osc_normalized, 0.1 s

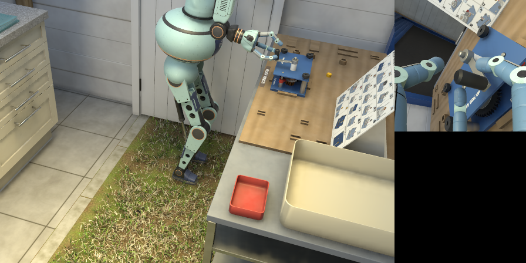R 380 -288 1002, 98 -4 -17, -17 1 -98, 46, tips 0 -31 147, 26 15 146, -27 15 146. Base. Camera 443 -1948 1755, -17 79 -59, 96 27 8

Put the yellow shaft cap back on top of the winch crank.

[-0.044, -0.002, 0.006, 0.000, 0.000, 0.000, 0.36, 0.000, 0.000, 0.000, 0.000, 0.000, 0.000, 0.000, 0.000, 0.000, 0.000, 0.000, 0.000]
